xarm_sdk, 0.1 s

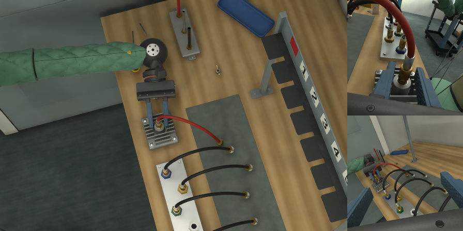R 580 4 1074, 43 87 -22, 89 -45 -3, 110. L 555 426 865, -4 -97 -25, -100 4 0, 32. Camera 580 -157 2430, 1 36 -93, 99 -12 -3
right.set_servo_cartesian([580.4, 4.1, 1074.0, -171.3, -76.9, 54.8])
right.set_gripper_position(850)
left.set_servo_cartesian([555.4, 426.4, 864.8, 179.4, -75.4, -91.8])
left.set_gripper_position(245)

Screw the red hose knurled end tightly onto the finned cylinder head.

right.set_servo_cartesian([580.5, 3.4, 1073.8, -171.3, -77.0, 54.7])
left.set_servo_cartesian([555.8, 425.6, 864.9, 180.6, -74.9, -87.5])
